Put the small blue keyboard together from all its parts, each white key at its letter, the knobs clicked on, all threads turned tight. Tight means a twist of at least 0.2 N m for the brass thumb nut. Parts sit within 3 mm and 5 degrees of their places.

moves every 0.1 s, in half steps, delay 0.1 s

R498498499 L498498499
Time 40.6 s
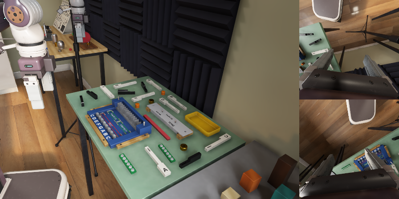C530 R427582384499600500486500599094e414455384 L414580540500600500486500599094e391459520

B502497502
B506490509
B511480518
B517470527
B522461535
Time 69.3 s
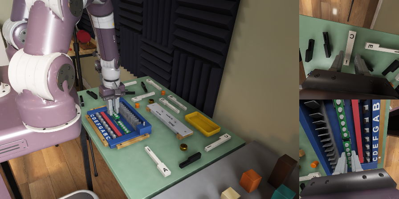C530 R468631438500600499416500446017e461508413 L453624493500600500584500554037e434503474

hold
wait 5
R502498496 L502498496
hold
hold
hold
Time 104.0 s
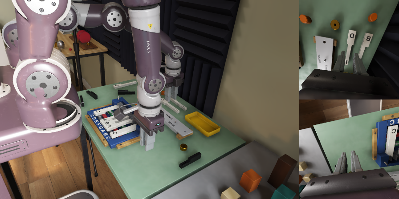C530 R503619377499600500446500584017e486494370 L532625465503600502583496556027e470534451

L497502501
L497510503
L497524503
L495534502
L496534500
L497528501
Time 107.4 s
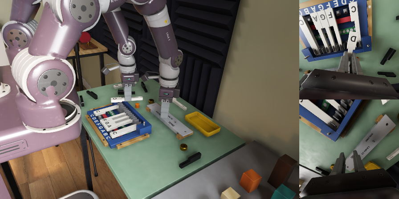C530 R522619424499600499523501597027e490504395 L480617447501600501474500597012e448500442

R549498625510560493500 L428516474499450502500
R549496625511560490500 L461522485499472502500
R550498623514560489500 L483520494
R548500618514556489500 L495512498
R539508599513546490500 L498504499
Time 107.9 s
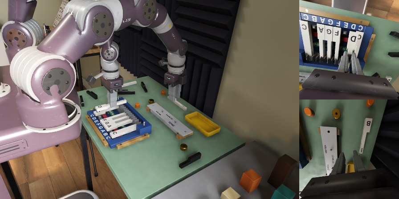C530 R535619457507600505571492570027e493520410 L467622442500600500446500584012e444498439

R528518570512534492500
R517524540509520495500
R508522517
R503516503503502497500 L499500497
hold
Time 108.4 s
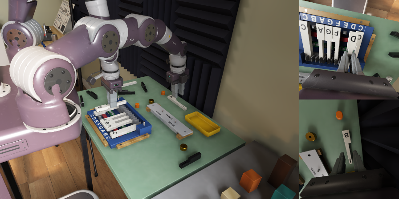C530 R541624470512599508584485553027e494537417 L467622442500600500446500584012e444499439

R498500499
hold
L498498499
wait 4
R499498497 L499498497
hold
hold
R499498497
hold
hold
hold
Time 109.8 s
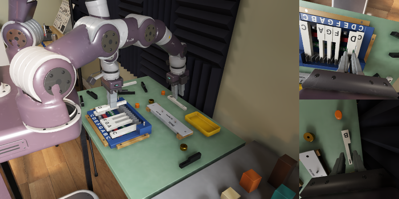C530 R541625470513599509584484552027e494537416 L467622442500600500446500584012e444499439

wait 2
R498502499 L498500499498498499500
R500510500 L498502499
R499524502 L498506499496498500500
R497534501500498500500 L499510497
R499534502 L497516497496500498500
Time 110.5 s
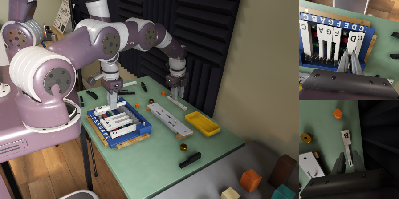C530 R541629471513599509584484552027e494540417 L467623442500600498445502584012e445500440

R498528499 L497520497
R499518497 L498520499498500499500
L498522499
R498500499 L498520499
L498514499
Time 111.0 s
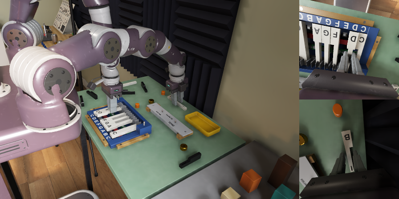C530 R541635471513599509583484553027e495546417 L467629442500600496445503584012e447504441

L498506499
hold
L498504499
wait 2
R498498499500500500482 L498504499499500502510
L498504499499500502505
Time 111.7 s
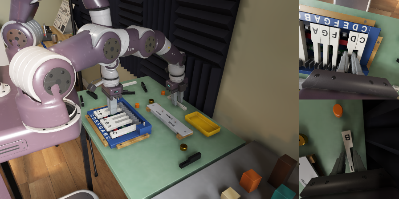C530 R541635471513599509583484553027e495546417 L467630442501600497445503584012e448506441

hold
hold
R499494497 L499494497
R499490497500500500495 L498490499
R499476497 L498476499503500499500
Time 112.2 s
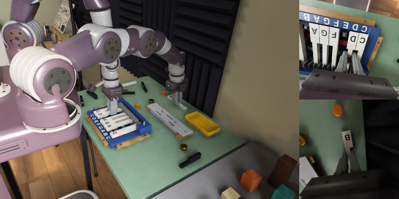C530 R541634471513599509583484553012e495546417 L467631442500600496445503584017e448506441

R498454499 L498456499504500500500
R494434495498498499500 L499446506506500501500
R484426486497492501500 L502450521
R466440467494476504500 L505466548
R442462443488456508500 L509484583502498501500
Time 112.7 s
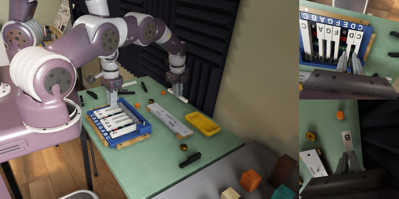C530 R540622470513599509582484555012e493534416 L467620444500600499445501584017e443497441

R421484423484440511500 L513494609502498501510
R406494412485430513500 L513498624
R402498406486426511500 L513500628
R402500406490426509500 L515500629
R402500406493426506500 L515500629
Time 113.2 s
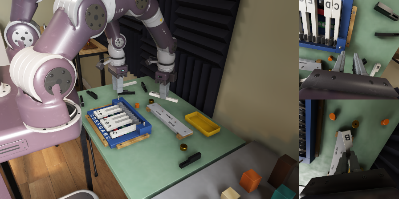C530 R520617450503600503542496591012e486512408 L471618472500600499445501583027e442499458

R405500405497424503500 L514500631503498499500
R405500405497424501500 L515500629
R404502407497424501500 L515502623
R411506414497432501500 L511510603
R427512428497444503500 L508522571
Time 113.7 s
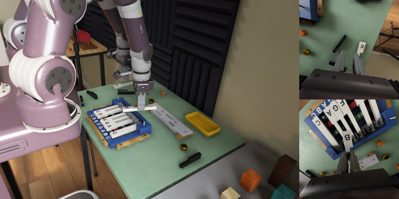C530 R494617426501600501474499597012e475498398 L475619506500600499444501583027e442508477

R450516449497460501500 L504526539
R474522471499478502500 L502524516
R490520487 L503516503
R497512497500498500500 L501508498
hold
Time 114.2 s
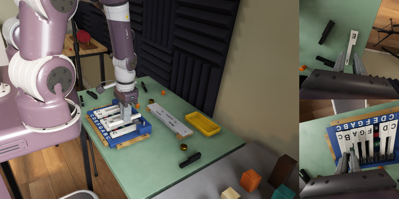C530 R483621415499600500446500584012e472497396 L476624517500600500444500583027e443515483

hold
hold
R499500497
hold
hold
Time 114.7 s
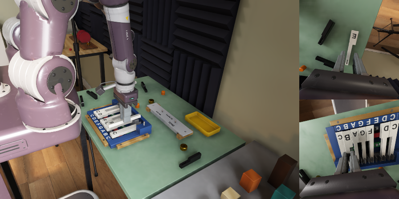C530 R483622415500600500446500584012e472498397 L476625517500600500444500583027e443516483

hold
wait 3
R499498497502500501500
R499498497505500504500 L496498498
R498498499510500507500
R498498499516500509500 L496498498
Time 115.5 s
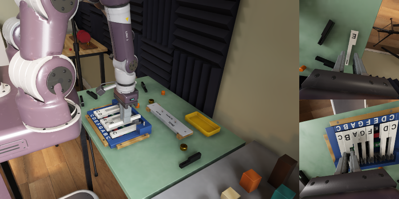C530 R483622415498600502446497584012e472498396 L475625517500600500444500583027e443515483

R498498499517500512500 L496498498
R500498500516500509500
hold
R498498499504500502500
R498498499
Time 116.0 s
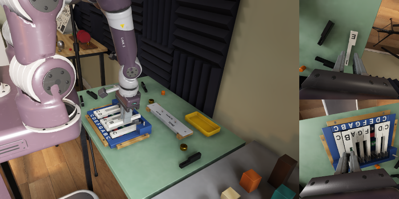C530 R483622415491599513447484583012e472500387 L475625517500600500444500583027e443515483

hold
hold
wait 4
R499502497 L499502497
R499504497 L499510497
R500512496500498500500 L499524497
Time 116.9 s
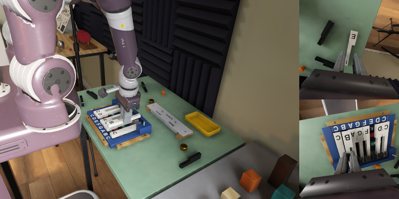C530 R483622415491599513447484583012e472500387 L475625517500600500444500583027e443516483

R502518496 L499532497
R501522498 L499532497
R500520500 L499524497
R498514499 L499514497
R499506497
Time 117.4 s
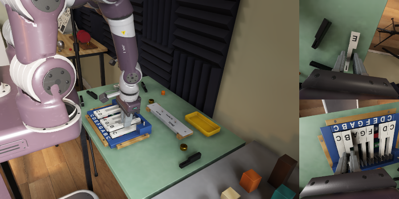C530 R483627415490599513446484583012e473505388 L475633516500600500444500583027e444521485

R499502497
hold
hold
R498498499500500500510 L499498497500500500482
R498498499500500500505
hold
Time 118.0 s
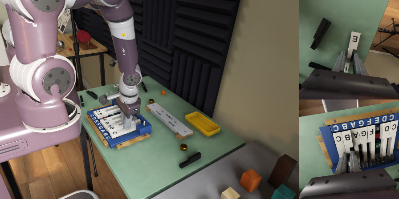C530 R483628414491599513446484583014e473506389 L475633516500600500444500583018e445522485

hold
hold
R499496497 L500492500500500500496
R500488496497500497500 L498484499
R501472494488500492500 L498464499
R503460493481502489500 L500444496
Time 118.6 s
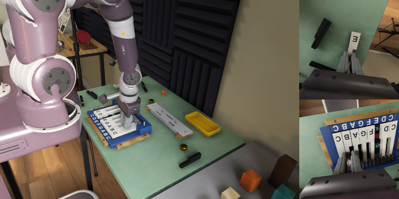C530 R483627414492599512446485583017e473504389 L475632516500600500444500583012e444521485

R509462491483510490500 L498432486
R515472485488522492500 L497434468
R530484476494546495500 L495452432
R547494468496570498509 L495474399
R556498464498584499500 L493490379
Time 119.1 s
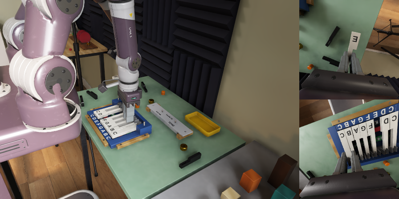C530 R487619412499600500461499592017e475494395 L475617509500600500444500583012e441507478

R560498463500588500500 L493496370
R560498463500590500500 L492498367498502499500
R560498463500592500500 L492500367
R561500462499592497500 L492500367497502501500
R561500462499592497500 L491500369
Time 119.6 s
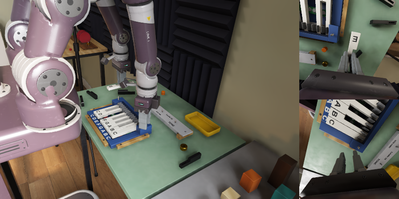C530 R503619402499600501540500592026e486495388 L473616476501600501444499583012e442499459

R560498463500592500500 L491500369
R560498463500592500500 L492500371498502499500
R558498463498592499500e539506476 L491506387e500496456
R560498463499592497500e522502490 L491514413e512506448
R559498465499592497500 L496520446
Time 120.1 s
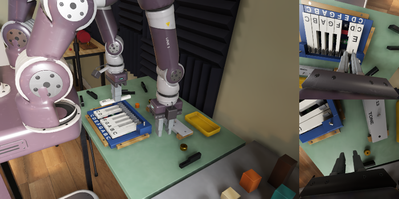C530 R519619393499600501595501531026e495497380 L471617443500600501445499584012e443496440

R559500465500592500500 L498522475
R559498465500592500500 L499516493
R558498464499590497500 L498508499
R554500467499586497500
R548506471500576500500
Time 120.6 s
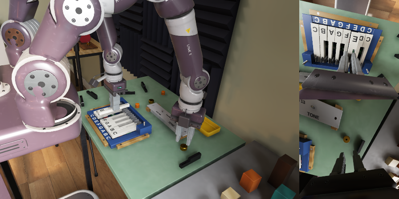C530 R535619383500600501586501449026e502501373 L471621435500600500446500584012e446499435

R533518480500552500500
R518526488499528497500
R506524496499512497500
R500514500
R497506501
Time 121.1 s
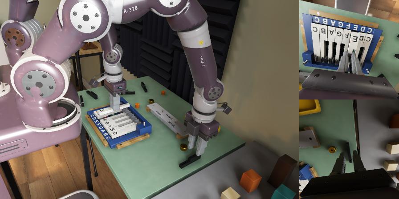C530 R543624378500600500557500418026e508507370 L471621435500600500446500584012e446499435

hold
hold
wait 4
R497496503 L497498503
hold
hold
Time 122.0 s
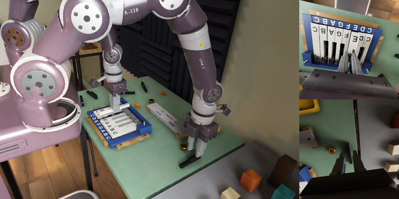C530 R543625379500600500557500418026e508507370 L471621436500600500446500584012e446499435

hold
hold
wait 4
R499504502500502500500 L498502499
R499510502 L498506499
R499522502500502500500 L498512499
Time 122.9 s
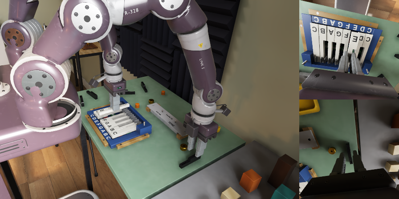C530 R543626379500600500556500417026e508508370 L471622436500600500446500584012e446499435

R499530502500502500500 L496518500
R499526502 L496522500
R499518502 L497522501
R497508501 L497516501
L497510501
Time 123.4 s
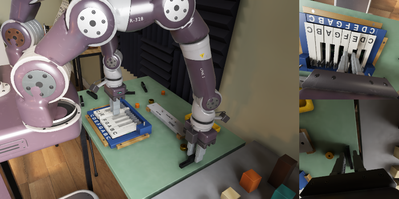C530 R544633379500600500556500417026e511513371 L471627436500600500446500584012e449503435

hold
R498498499
hold
hold
R497498501500500500482 L498498499500500500510
L498500499500500500505
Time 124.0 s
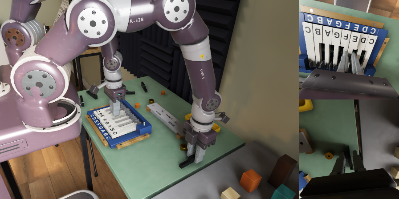C530 R544633379500600500556500417026e511513371 L471628436500600500446500584012e450504435

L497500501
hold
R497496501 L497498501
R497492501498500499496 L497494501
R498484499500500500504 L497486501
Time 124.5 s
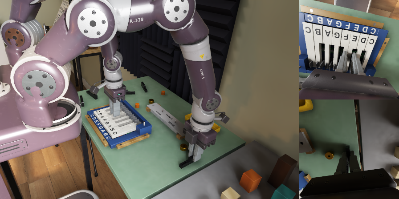C530 R544633379500600500556500417011e511513371 L471628436500600500446500584017e450504435

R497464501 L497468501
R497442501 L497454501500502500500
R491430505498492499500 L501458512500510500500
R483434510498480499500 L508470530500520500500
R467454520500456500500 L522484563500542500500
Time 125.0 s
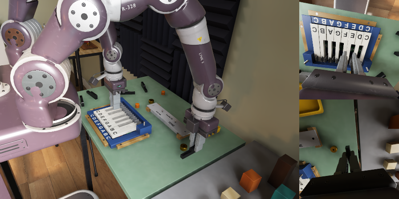C530 R543620380501600500559500419012e507505371 L472619437500600500450500587017e445498436

R454476530500432500500 L535496592500562500510
R442490537499418502500 L542500613500576500500
R438496540499412502500 L543500620502582501500
R436498541502410501500 L544500623503584499500
R434500540502408501500 L545500625501586498500
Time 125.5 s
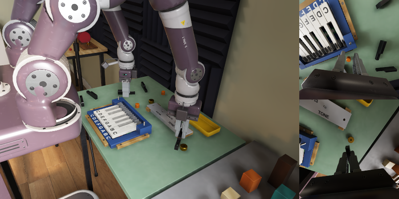C530 R530616388501600500597499474011e498497375 L482618464500600499510501600027e448500451

R434500540500408500500 L545498625501586498500
R436500539500408500500 L546500623503584499500
R435498539499408502500 L546500623503584497500
R435498539499410502500 L543500620503582497500
R435500539501410503500 L539506605503572499500
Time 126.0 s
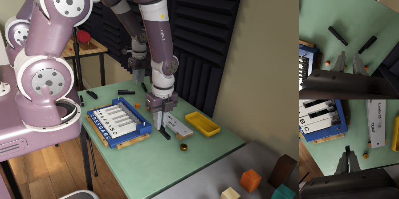C530 R513615399500600500583500556011e489494383 L494618497500600499577501563027e452511469

R435500539501408503500 L532514585503560499500
R436500539502408501500 L520524553503538499500
R436500539500410500500 L507530523503518499500
R435498539500410500500 L501522507
R435498539501410503500 L500510500
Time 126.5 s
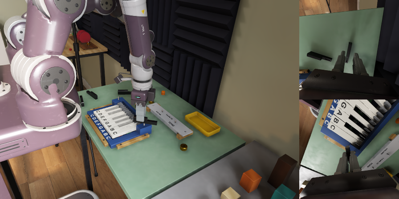C530 R496616409500600500513500599011e480493391 L499624513499600499595501530027e455525479

R437502538501412503500
R446506533500422500500 L501500498
R461514524500444500500
R476520514501466503500
R489520506501484503500
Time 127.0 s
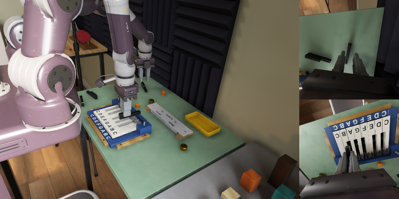C530 R483618418500600499449501586011e471493398 L500625513500600500595500530027e455526479

R497514501
R500508500
hold
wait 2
R499498497
hold
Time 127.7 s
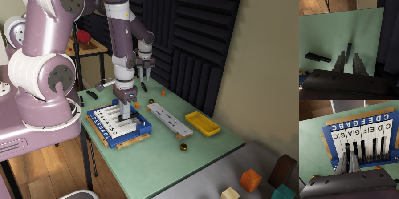C530 R482621418499600500446500584011e472496400 L500625513500600500595500530027e455526479

R500498496 L500498496
hold
hold
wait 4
R499502497 L498502499
R499506497 L496508500
